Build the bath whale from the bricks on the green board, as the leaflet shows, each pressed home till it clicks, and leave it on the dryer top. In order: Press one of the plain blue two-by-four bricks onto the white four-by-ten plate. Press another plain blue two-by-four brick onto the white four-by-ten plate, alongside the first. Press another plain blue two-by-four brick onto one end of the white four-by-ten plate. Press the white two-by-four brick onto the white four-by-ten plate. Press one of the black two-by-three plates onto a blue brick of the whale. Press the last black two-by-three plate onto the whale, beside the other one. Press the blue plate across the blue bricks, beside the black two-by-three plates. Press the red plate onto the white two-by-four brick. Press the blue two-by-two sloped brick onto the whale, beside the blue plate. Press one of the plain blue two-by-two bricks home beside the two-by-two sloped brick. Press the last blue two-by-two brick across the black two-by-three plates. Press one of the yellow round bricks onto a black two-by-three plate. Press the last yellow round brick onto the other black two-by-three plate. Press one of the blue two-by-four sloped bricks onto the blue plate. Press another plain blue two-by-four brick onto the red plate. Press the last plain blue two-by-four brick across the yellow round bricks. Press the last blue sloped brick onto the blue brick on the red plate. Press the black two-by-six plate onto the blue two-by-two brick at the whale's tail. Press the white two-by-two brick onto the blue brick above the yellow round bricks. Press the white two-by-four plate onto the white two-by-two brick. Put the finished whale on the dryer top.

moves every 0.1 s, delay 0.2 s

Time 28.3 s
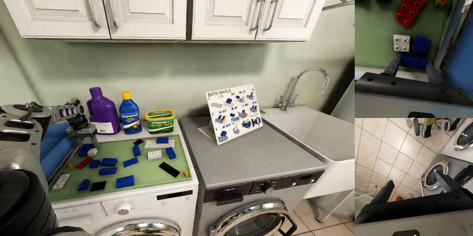C529 R594564231500600500420500560110e608514160 L385617382500600500400500494062e408541317 E536529

L524462501
L538474502
L549490502499501500500
L555498502
L557500502
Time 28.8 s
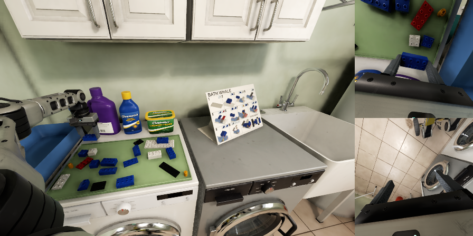C529 R594564231500600500420500560110e608514160 L394601383500600500400500494062e402537311 E536529

L556500502500501499500
L555500502
Re500501500 L556500502e514494514
L556501502500501500500e518492516
L555499503
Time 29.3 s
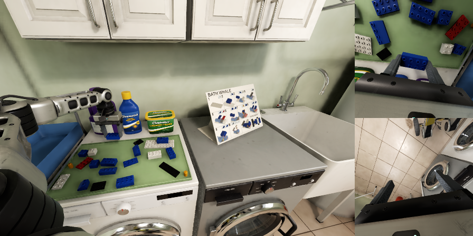C529 R594564231500600500420500560110e608514160 L424600384500600500400500496062e405537315 E536529

L555500502
L555500502500501499500
L555500502
L555500502
L554501502500501500500e535496518
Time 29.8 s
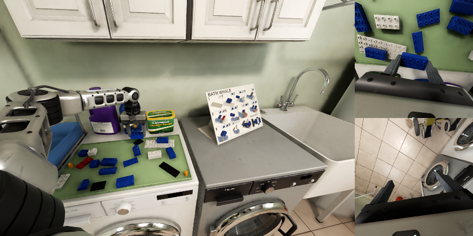C529 R594564231500600500420500560110e608514160 L454600384500600500400500497062e416533324 E536529

L546507502e533497515
L536512502
L521518501
L509520500
L502514500
